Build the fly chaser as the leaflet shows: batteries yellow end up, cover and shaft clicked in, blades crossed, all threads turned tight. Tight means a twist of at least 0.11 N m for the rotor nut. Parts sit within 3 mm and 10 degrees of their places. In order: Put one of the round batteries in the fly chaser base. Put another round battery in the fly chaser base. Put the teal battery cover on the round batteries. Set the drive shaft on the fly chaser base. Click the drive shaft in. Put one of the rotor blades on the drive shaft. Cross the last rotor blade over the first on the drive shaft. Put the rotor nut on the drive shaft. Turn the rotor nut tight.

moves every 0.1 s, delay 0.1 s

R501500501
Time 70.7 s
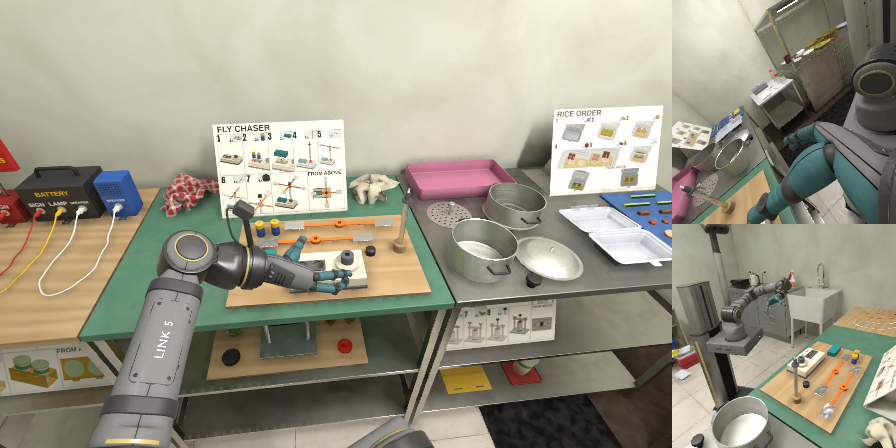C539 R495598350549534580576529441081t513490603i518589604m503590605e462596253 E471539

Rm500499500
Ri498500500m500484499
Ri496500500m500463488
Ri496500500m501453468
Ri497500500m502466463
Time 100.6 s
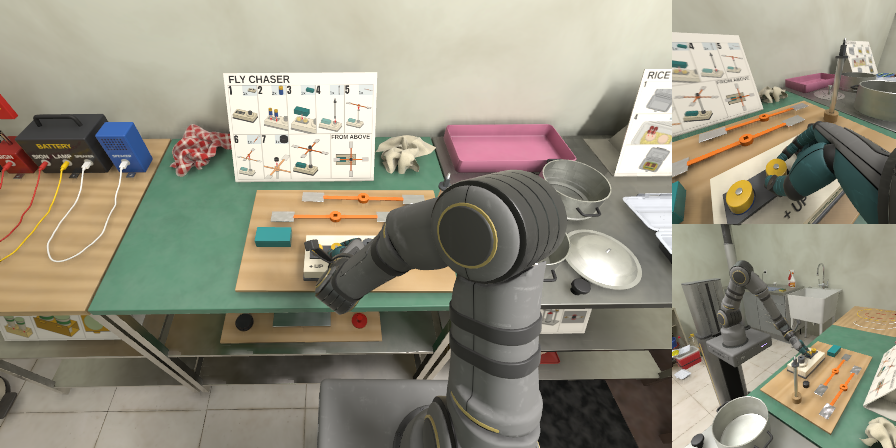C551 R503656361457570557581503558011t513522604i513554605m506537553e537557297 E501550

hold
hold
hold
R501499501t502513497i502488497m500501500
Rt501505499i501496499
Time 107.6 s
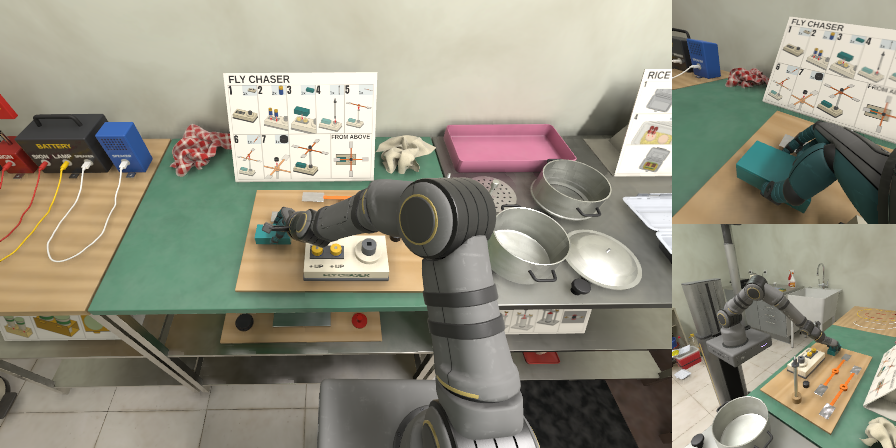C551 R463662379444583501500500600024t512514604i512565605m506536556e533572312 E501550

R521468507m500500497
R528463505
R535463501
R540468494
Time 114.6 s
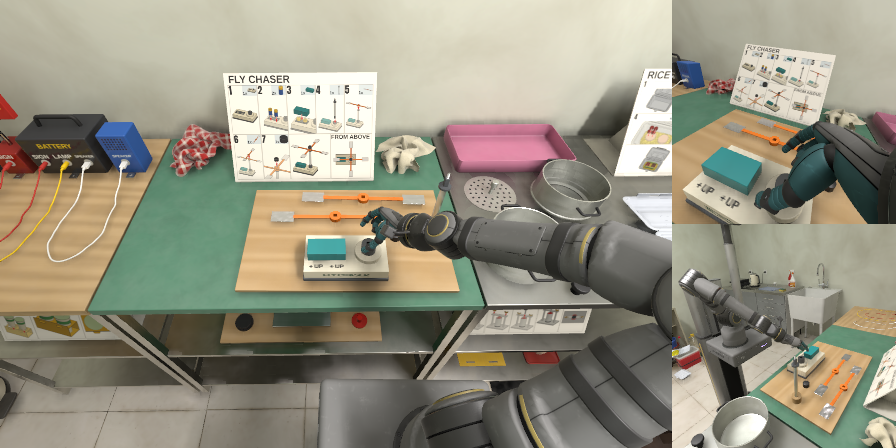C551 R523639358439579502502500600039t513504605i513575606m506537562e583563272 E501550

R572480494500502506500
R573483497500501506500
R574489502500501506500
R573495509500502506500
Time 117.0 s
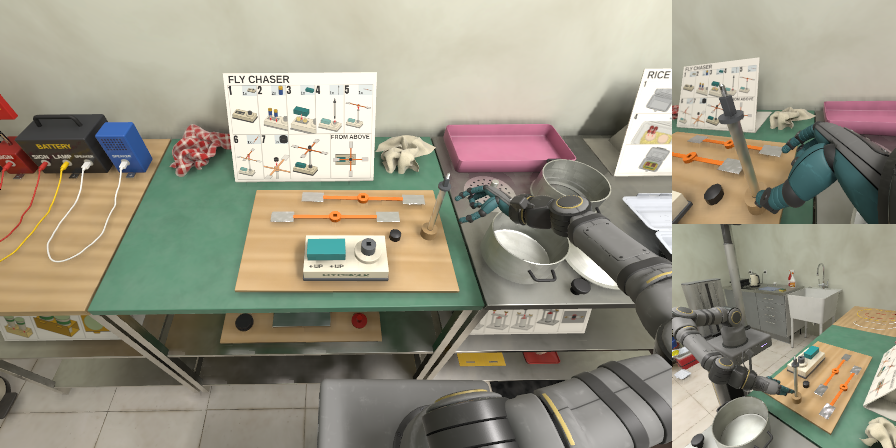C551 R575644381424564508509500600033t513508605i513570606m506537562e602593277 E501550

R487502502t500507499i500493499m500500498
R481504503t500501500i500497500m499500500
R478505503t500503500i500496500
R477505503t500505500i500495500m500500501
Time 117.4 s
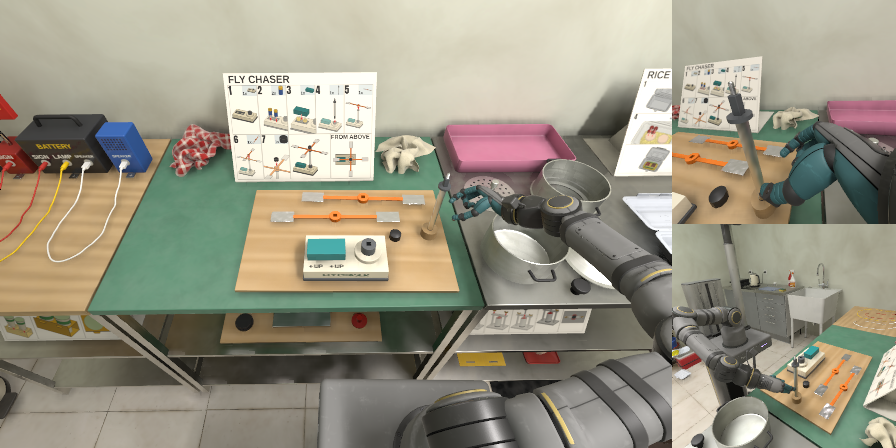C551 R571645382423564507509500600027t513512604i513566605m505537561e602593278 E501550

R480504502t500501500i500499500m500500501
R485503501t500501500
R490502501t500499500
hold
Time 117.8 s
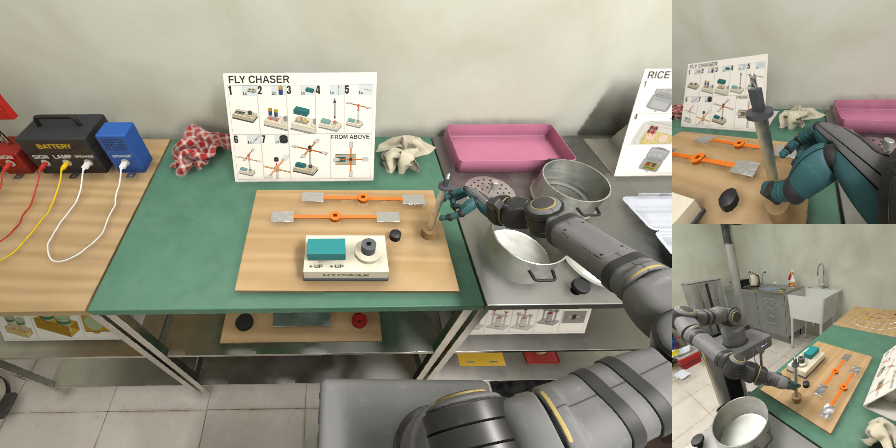C551 R564646382424564508510500600023t513514605i513564606m505537562e601592279 E501550

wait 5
R499500500
hold
hold
hold
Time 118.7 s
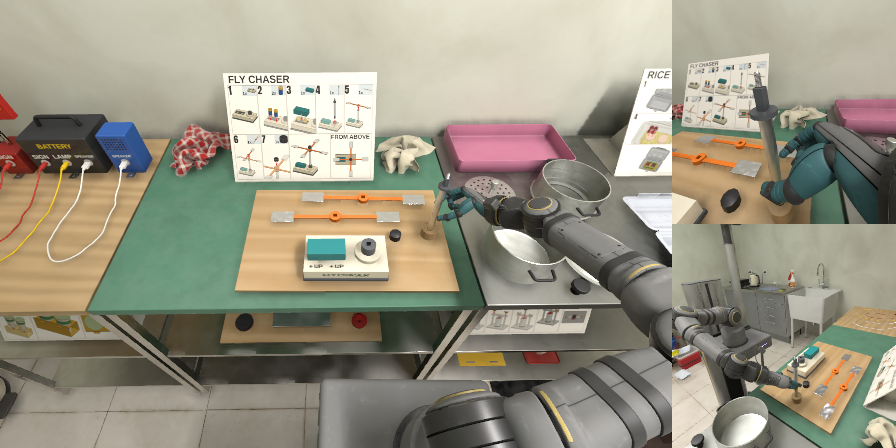C551 R564647382424564507509500600024t513514604i513564606m505537562e601592279 E501550

Rt507506500i503495499
Rt505506501i503496501
Rt503506501i503492499
Rt500507500i502491498
Rt501508500i502491498
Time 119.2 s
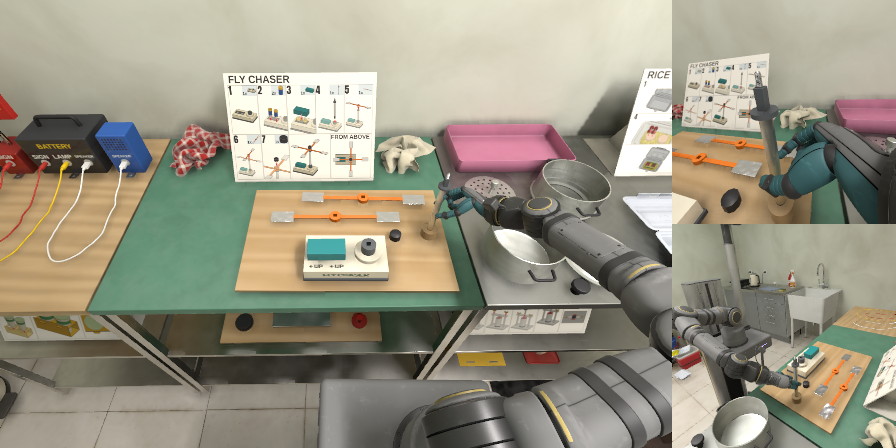C551 R564647382424564507509500600015t518520605i516557605m505537562e601592279 E501550

Rt501509500i501493499
Rt501508500i501494499
Rt501510499i500493498
Rt501513497i500492497
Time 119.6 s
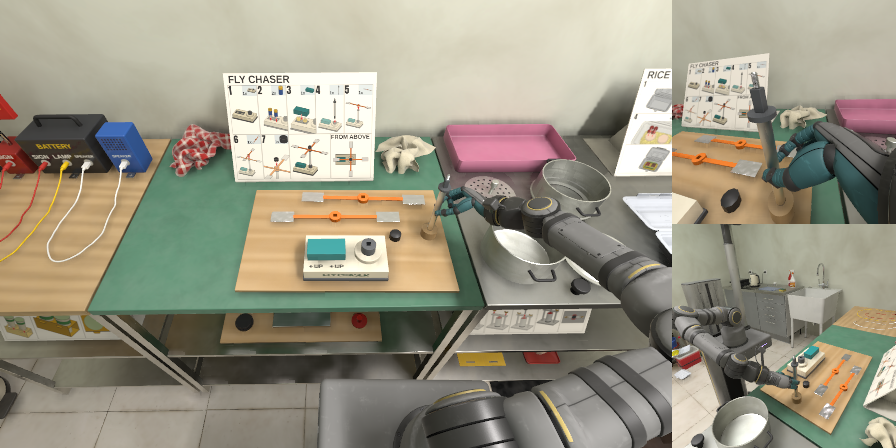C551 R564647382424564507509500600004t519527606i518551604m505537562e601592279 E501550

Rt502513497
hold
hold
R499496500t501510497
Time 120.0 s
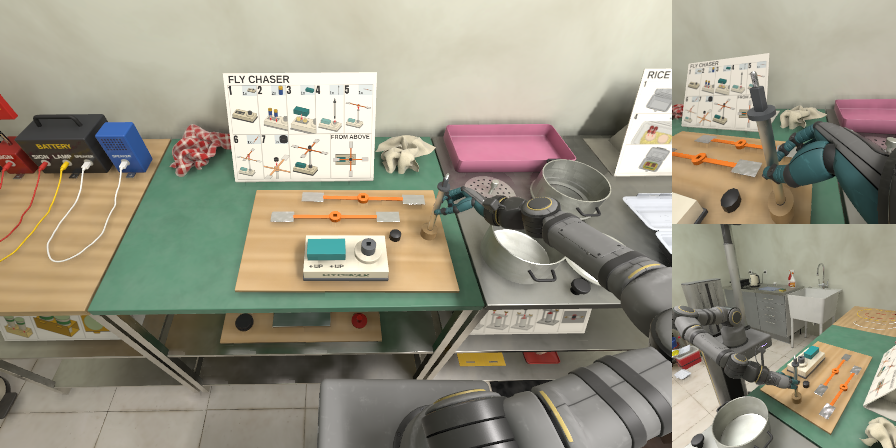C551 R564647382424564507509500600003t520529606i519552604m505537562e601592279 E501550

R499491500
R500483500
R500477500
R497473499
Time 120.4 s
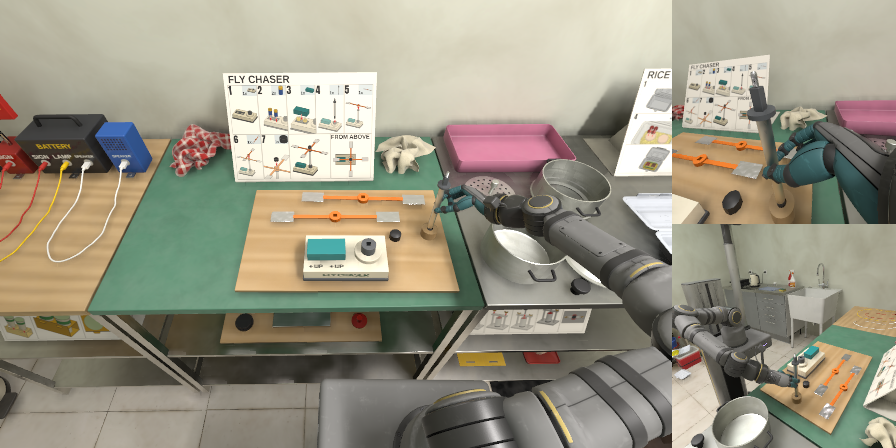C551 R563644382424564508510500600003t520529606i519552604m505537562e600589278 E501550

R491472496500499500500
R482472491500498501500
R471471485500497501500
R460471480500496500500
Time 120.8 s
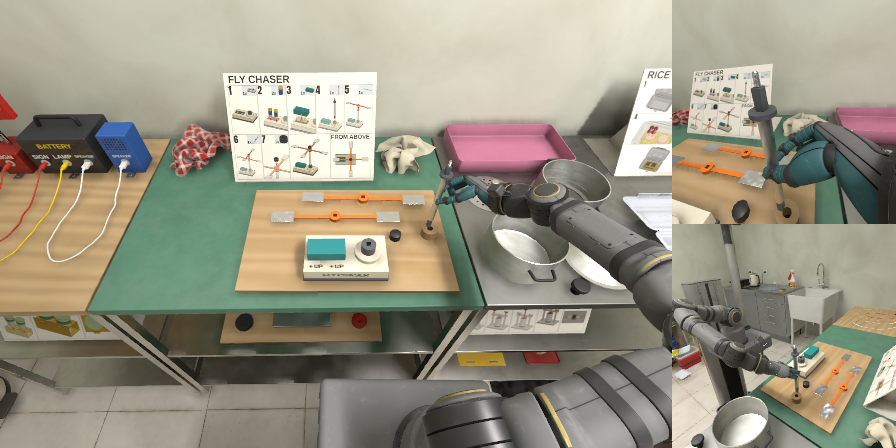C551 R560635380423564507508500600003t520529606i519552604m505537562e598583276 E501550

R453471476500496500500
R447474473500495500500
R445478471500494500500
R445484472500494500500
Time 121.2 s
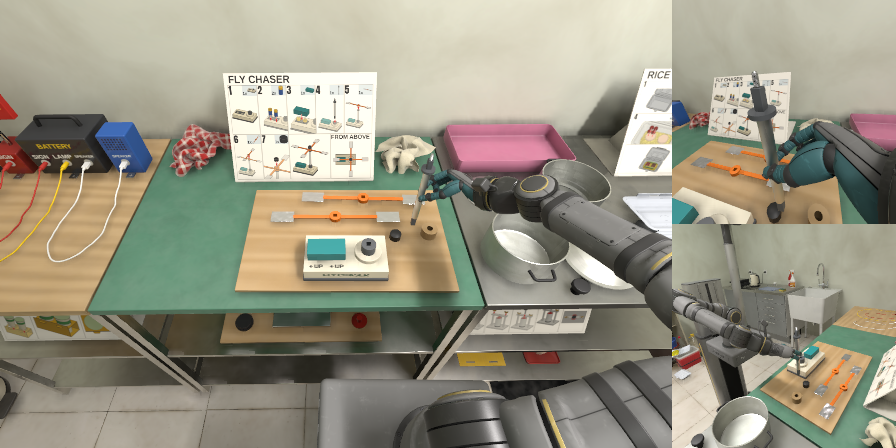C551 R545626373423564504504499600003t520529606i519552604m505537562e594574270 E501550

R448490473499494500500
R454496477499495501500
R463500481499496501500
R473502487500497501500
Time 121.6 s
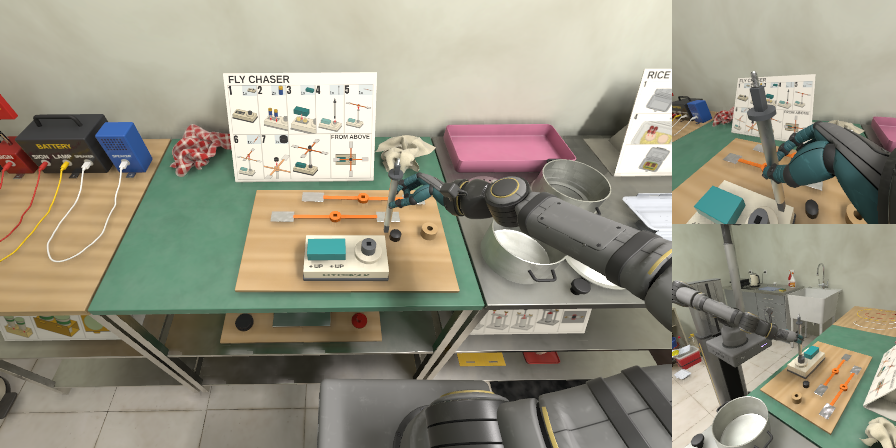C551 R528622364423564499498500600003t520529606i519552604m505537562e591570268 E501550

R483502492
R490501496
R496501498500499500500
hold
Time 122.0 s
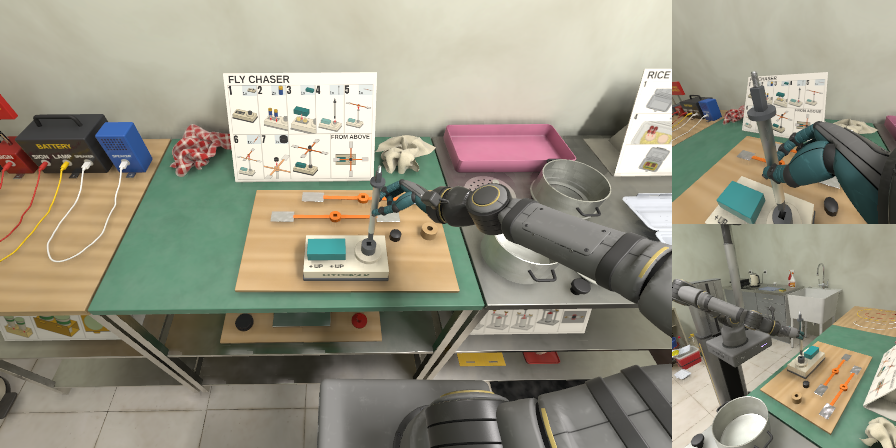C551 R522623361423564497496500600003t520529606i519552604m505537562e591569269 E501550

hold
hold
hold
hold
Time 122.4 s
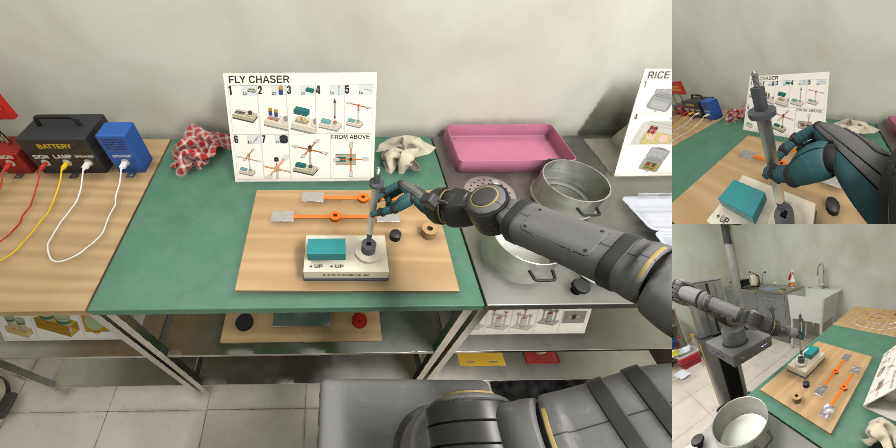C551 R522623361423564496495500600003t520529606i519552604m505537562e591570269 E501550

R499500500501501499500
R498501498503502497500
R497502496504503495500
R496503495505504494500
R495504495506504494500
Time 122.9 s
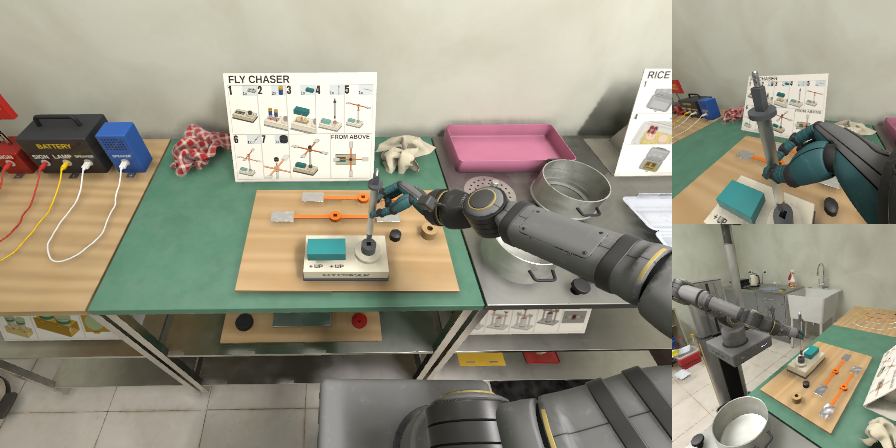C551 R522624360425566500497497600003t520529606i519552604m505537562e590568267 E501550

R495504495506504494500
R495504495506504494500
R496504495506504494500
R495504494506504494500
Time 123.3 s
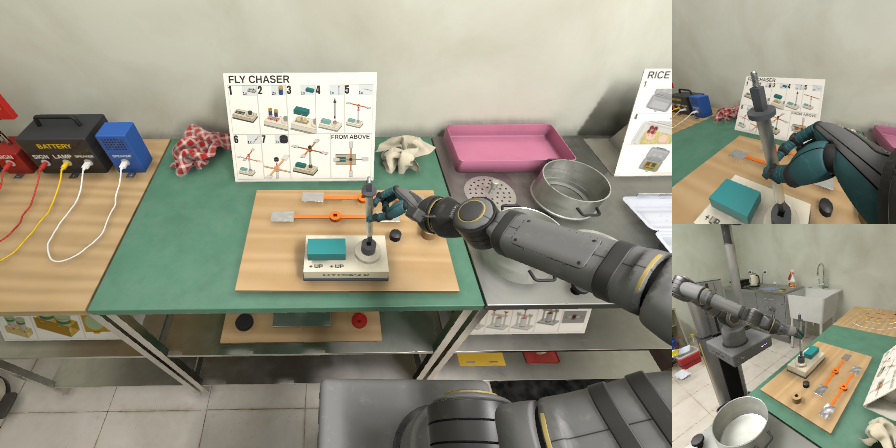C551 R520625359430571508502490599003t520529606i519552604m505537562e588565265 E501550

R495504494506504494500
R496504495505504495500
R498504497
R499504499
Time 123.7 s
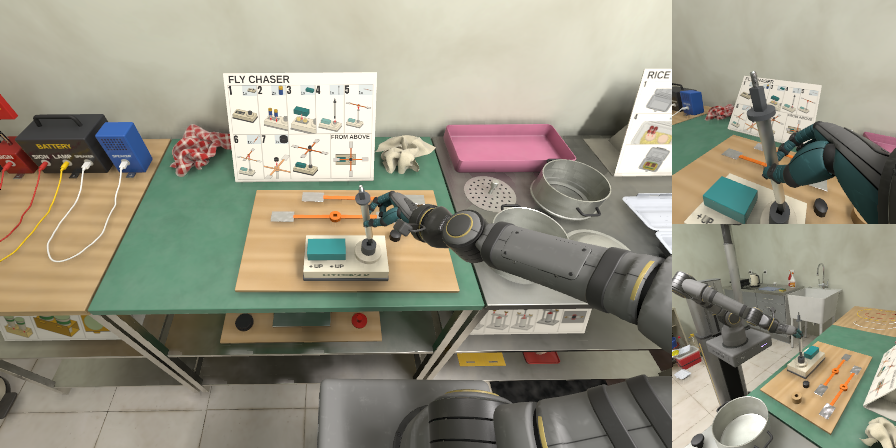C551 R519627357435575516505483598003t520529606i519552604m505537562e585563264 E501550

R498503498
R499502499499500501500
R501502501497500503500
R504502504495500505500
